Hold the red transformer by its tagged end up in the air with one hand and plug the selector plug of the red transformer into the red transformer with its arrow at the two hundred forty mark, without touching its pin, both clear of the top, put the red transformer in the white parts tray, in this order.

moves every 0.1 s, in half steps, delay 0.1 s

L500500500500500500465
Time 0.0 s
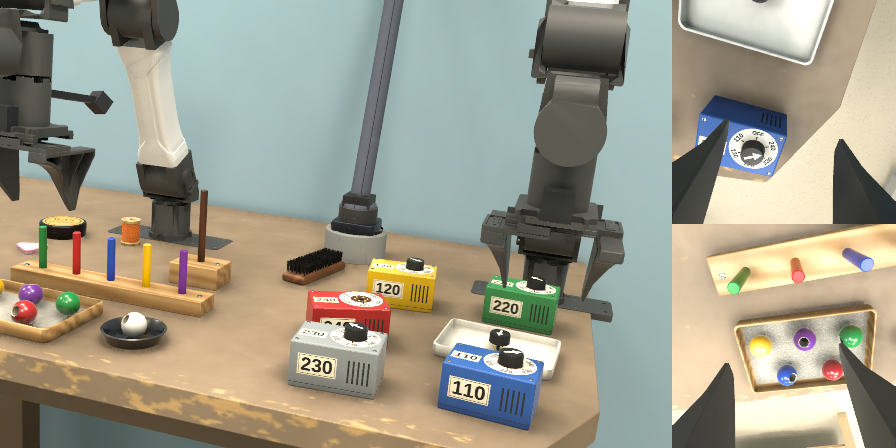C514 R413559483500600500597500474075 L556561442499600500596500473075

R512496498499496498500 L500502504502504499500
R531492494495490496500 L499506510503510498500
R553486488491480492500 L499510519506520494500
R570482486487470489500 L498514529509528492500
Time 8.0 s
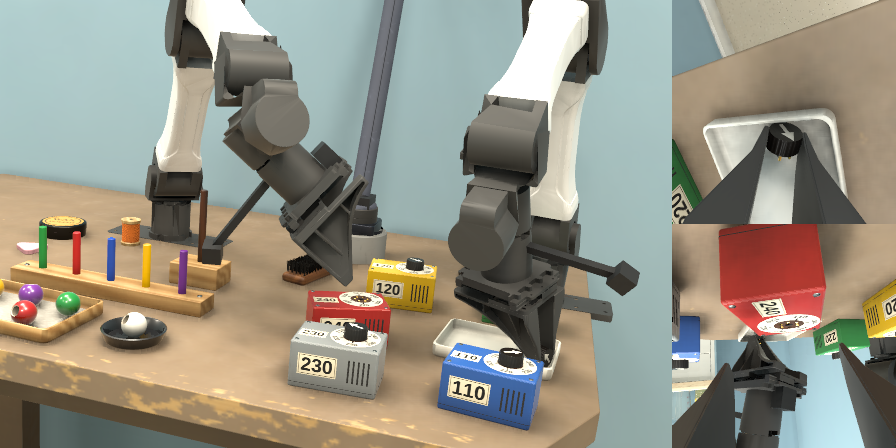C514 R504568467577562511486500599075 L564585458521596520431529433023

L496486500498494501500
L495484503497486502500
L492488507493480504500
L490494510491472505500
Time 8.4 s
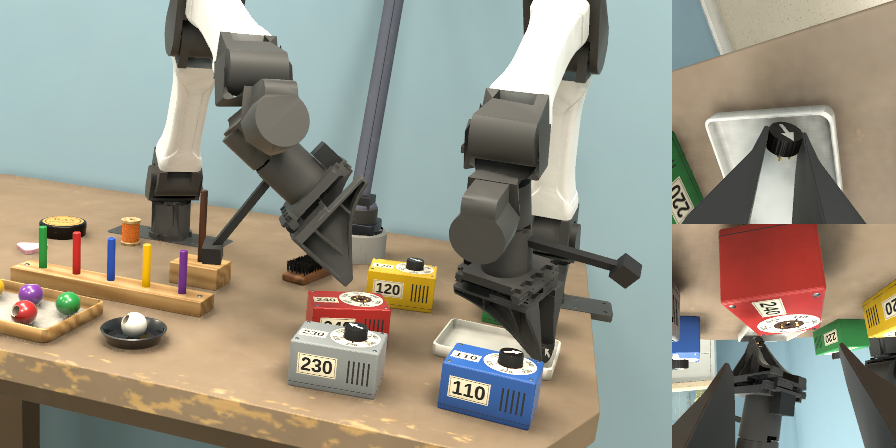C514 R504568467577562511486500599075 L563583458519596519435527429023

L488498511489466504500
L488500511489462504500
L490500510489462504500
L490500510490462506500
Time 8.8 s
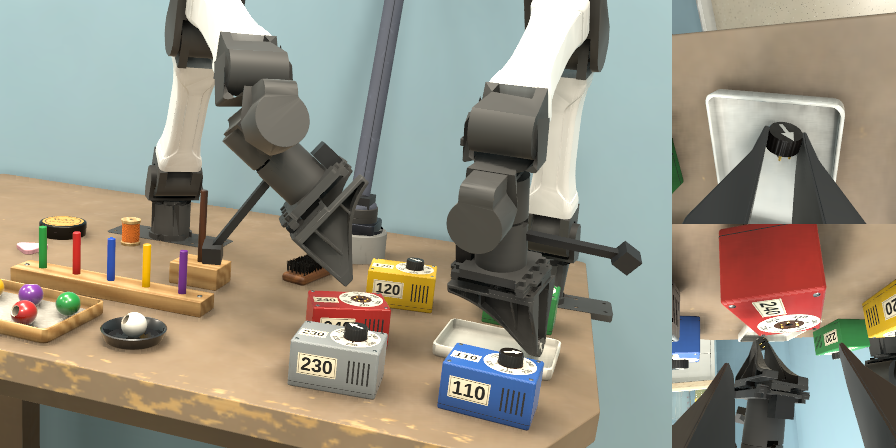C514 R504568467577562511486500599075 L561583460513598516451520415023

L490500510488462507500
L490500510487462505500
L489502509487462505500
L489502509489462504500
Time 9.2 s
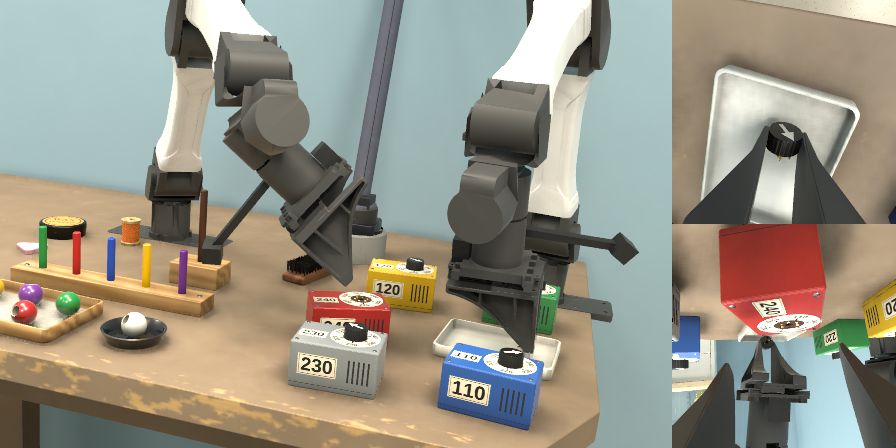C514 R504568467577562511486500599075 L559583462506599511473512404023

L488502511490462506500
L488502511488462507500
L490502510487464505500
L491500508490470503500
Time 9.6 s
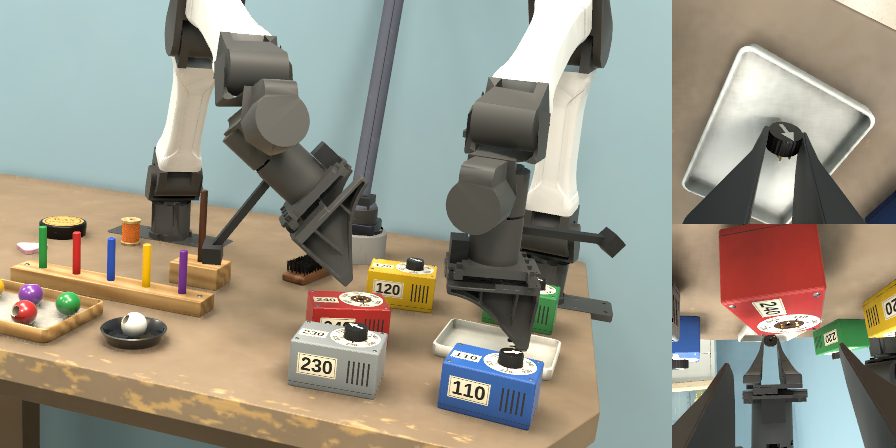C514 R504568467577562511486500599075 L557583464501600504497504400023

L494500506493476504500
L498504504
L498510504498494501500
L499514503
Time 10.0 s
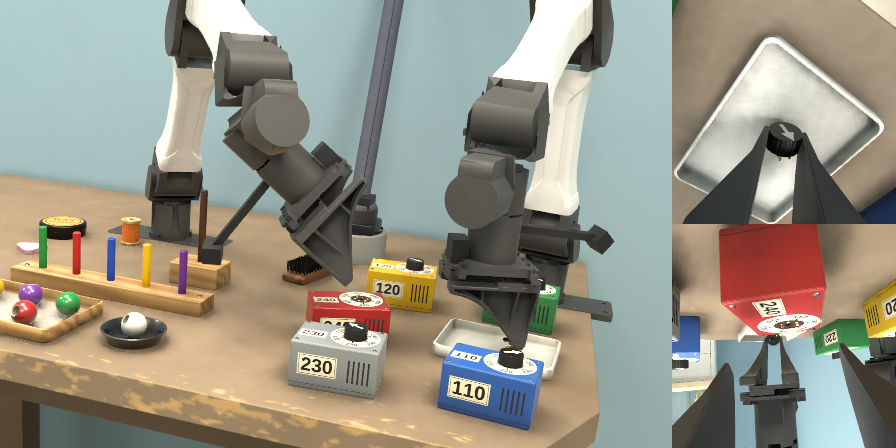C514 R504568467577562511486500599075 L557584465499600500510500400023

L501514502
hold
hold
L501504502
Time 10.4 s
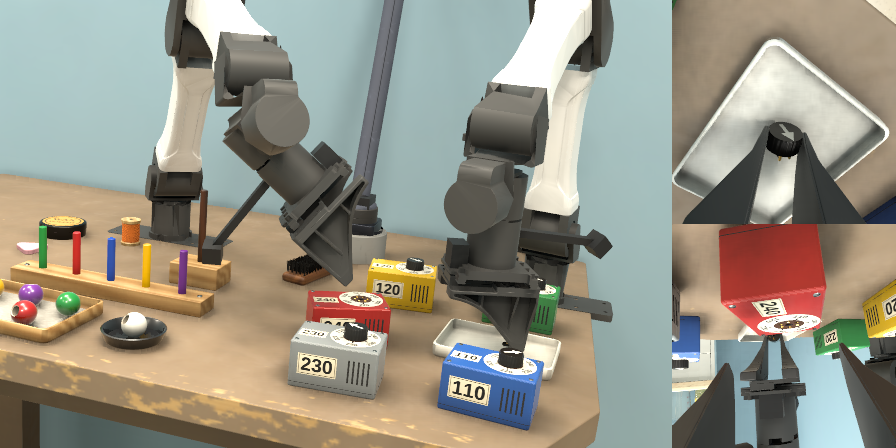C514 R504568467577562511486500599075 L557585465499600500510500401023

L502502503500500500517
hold
hold
hold
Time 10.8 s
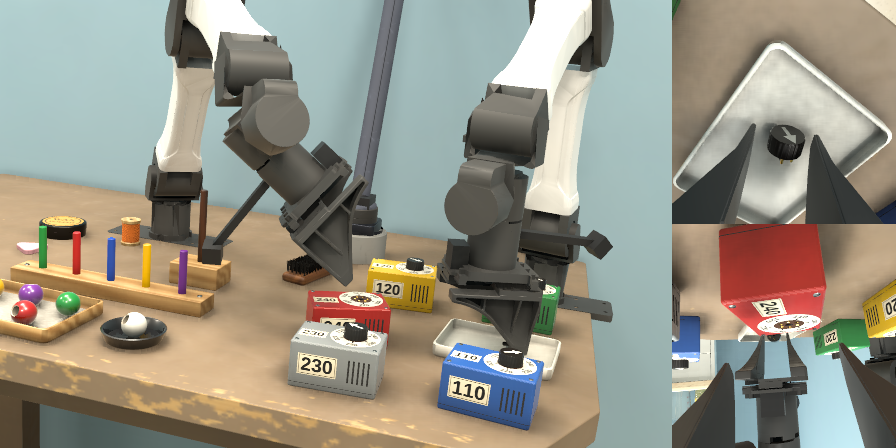C514 R504568467577562511486500599075 L557585466499600500510500401040

hold
hold
hold
L499498498499500503500
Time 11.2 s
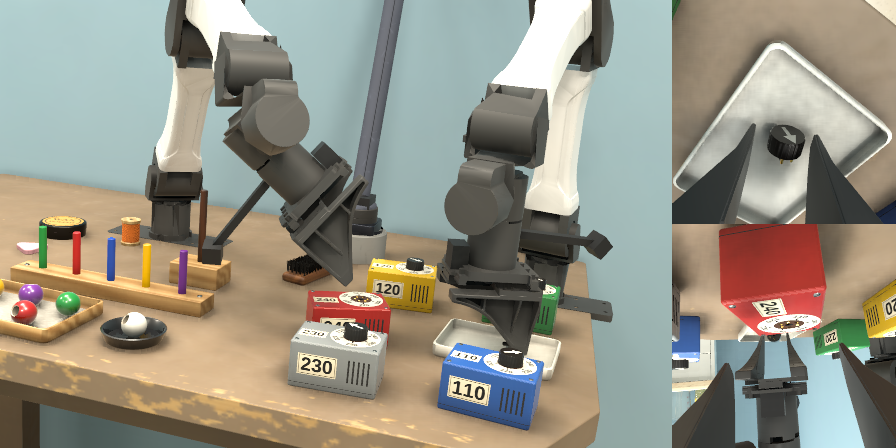C514 R504568467577562511486500599075 L557585466499600500510500401040

L499498498498500508500
L495496498497500515500
L494494497498500524500
L494492497496500534500
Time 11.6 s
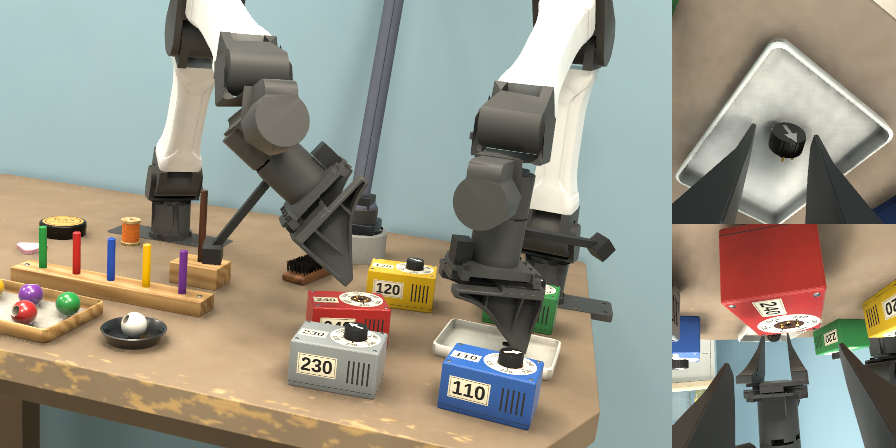C514 R504568467577562511486500599075 L557585465492600499511500401040

L495492498495500540500
L494492497494500542500
L494490497494500542500
L492490498495502544500
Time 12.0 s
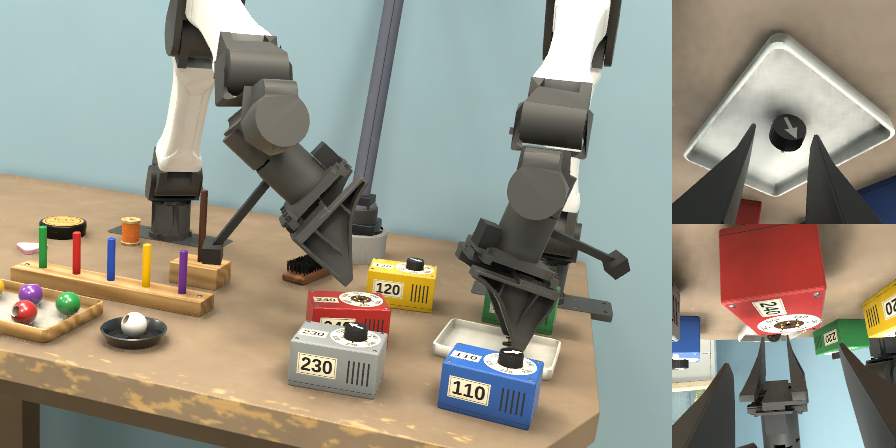C514 R504568467577562511486500599075 L556583465468595497511501401040

L492488498495502544500
L492488498495500544500
L494488497495500544500
L494488497494500542500
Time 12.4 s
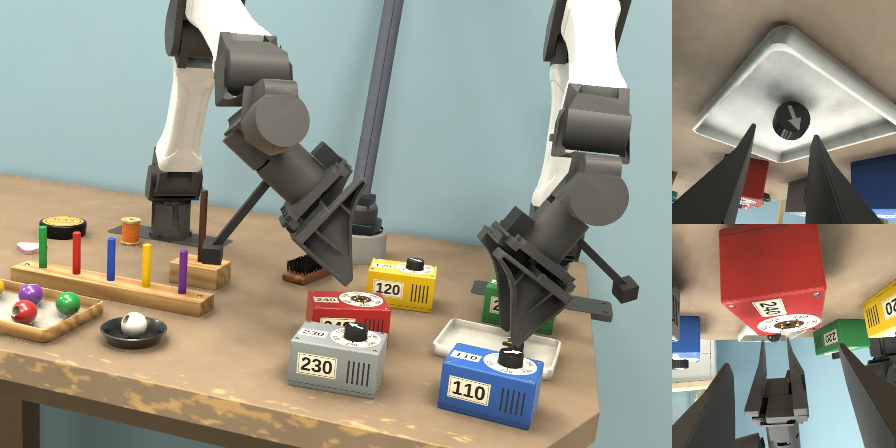C514 R504568467577562511486500599075 L555581465443582496511502401040

L494488497492500543500
L496488498493500545500
L501486497494500542500
L508486498496500537500
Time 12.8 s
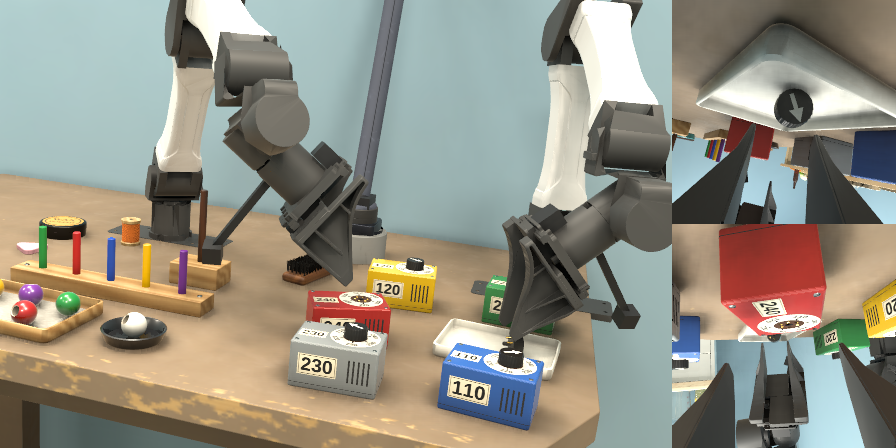C514 R504568467577562511486500599075 L554579465422563493510502401040

L515488498497500527500
L512492498498500517500
hold
hold
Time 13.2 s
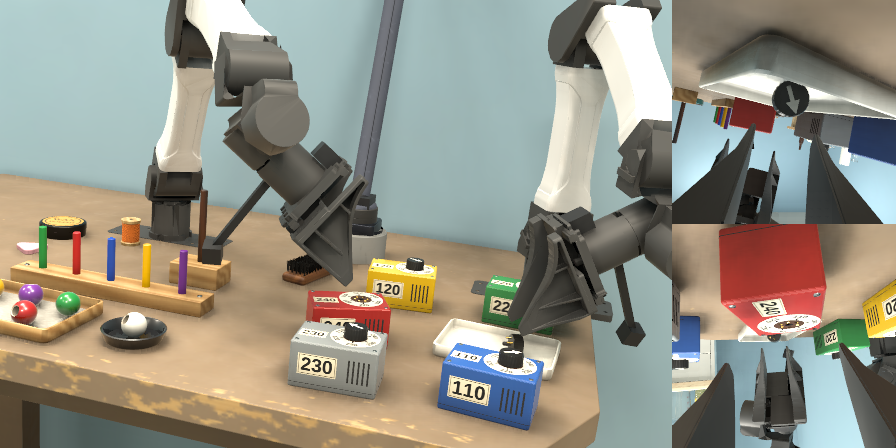C514 R504568467577562511486500599075 L557578465414550493510502400040

hold
R499512498502500496500 L501506502497502502493
R496524498509500495500 L503514505497504502500
R496542498510500494500 L503520505497504502500
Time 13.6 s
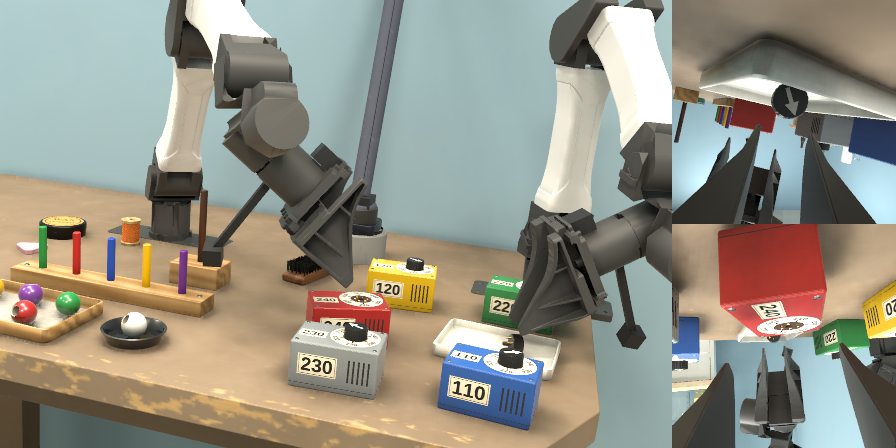C514 R504569467578561512486499599075 L557578465414550493509501400033

R498554497509500495500 L504522502497504502500
R501560497 L503522501
R501560497 L502522499
R501548497 L499518498
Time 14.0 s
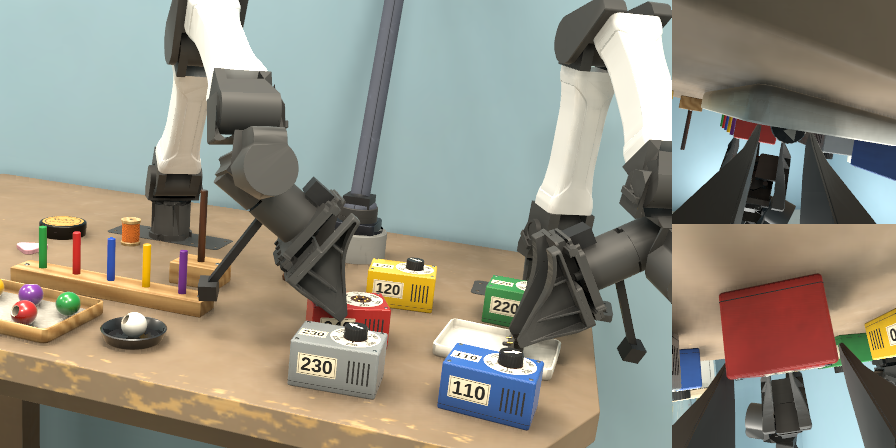C514 R503579467579559514487494599075 L558583465413549494507500400033

R502532499 L499512498
L502506499
hold
L499502498
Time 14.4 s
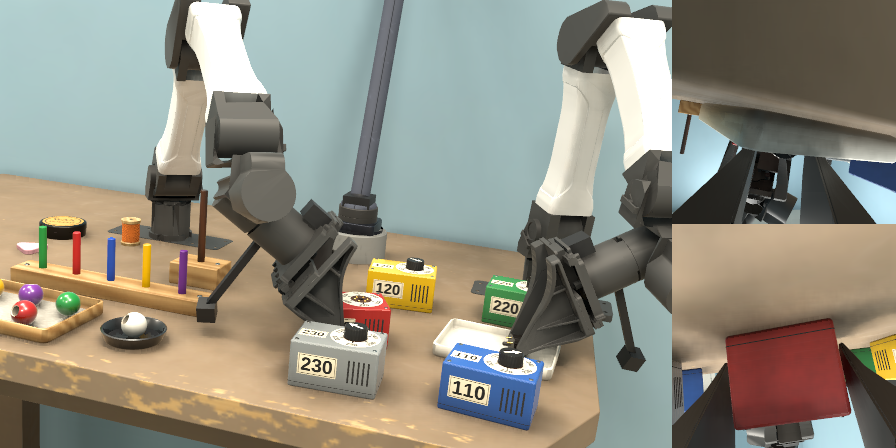C514 R503584466579559514487494599075 L558585465413549494507500400033

hold
hold
R504502507503498498460 L501498497501498502467
R506502510504498500460 L501498497503498501500
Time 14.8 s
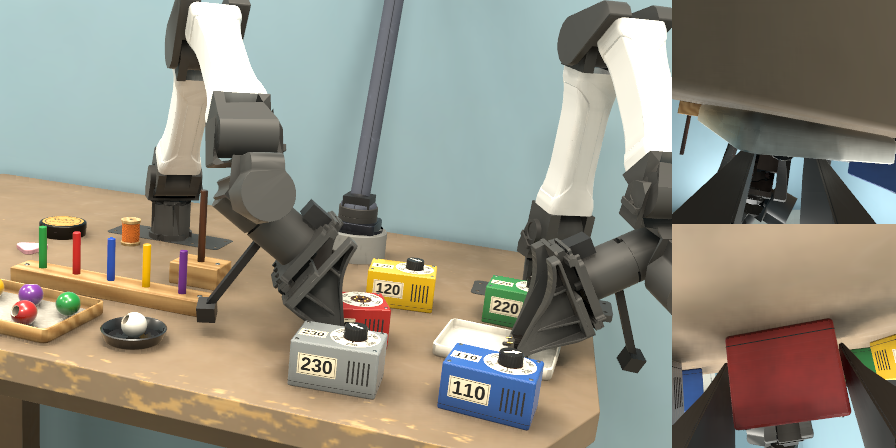C514 R503584467579559514486494599073 L558585465413549494507500400033

R504502507503498501460 L501498497503498501500
R503502505502498499490
R502502503502500499490
R502502503502500499490
